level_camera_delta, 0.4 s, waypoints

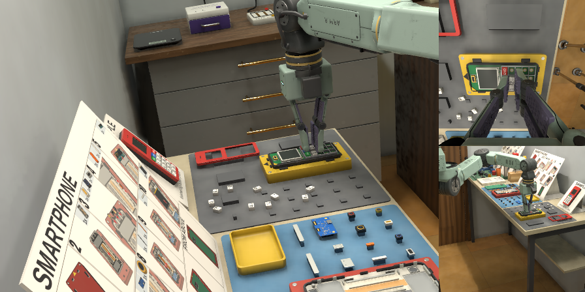R 109 445 1006, 0 100 0, 99 0 11, 9. Base. Camera 1259, -6 39 92, 99 14 0

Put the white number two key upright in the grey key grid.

R500500500500500500506 B500500500
